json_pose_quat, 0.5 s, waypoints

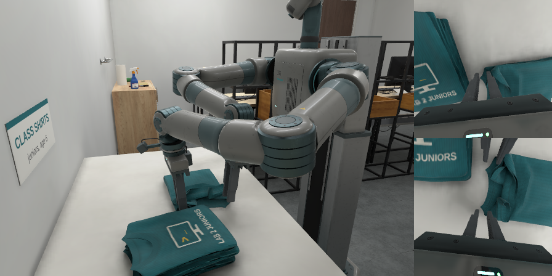R 419 200 39, 9 -1 -100, 6 -100 1, 25. L 570 206 40, -9 -2 -100, 5 -100 1, 22. Base. Camera 680 928 489, -24 -92 -32, -97 25 0
{"right": {"position": [0.419, 0.200, 0.039], "rotation": [0.005, 0.999, 0.029, 0.043], "gripper": 0.025}, "left": {"position": [0.570, 0.206, 0.040], "rotation": [0.007, 0.999, 0.026, -0.047], "gripper": 0.022}, "base": [0.000, 0.000, 0.000]}

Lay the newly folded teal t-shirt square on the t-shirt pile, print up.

{"right": {"position": [0.419, 0.202, 0.095], "rotation": [0.003, 0.999, 0.028, 0.044], "gripper": 0.022}, "left": {"position": [0.571, 0.209, 0.097], "rotation": [0.004, 0.999, 0.026, -0.047]}}
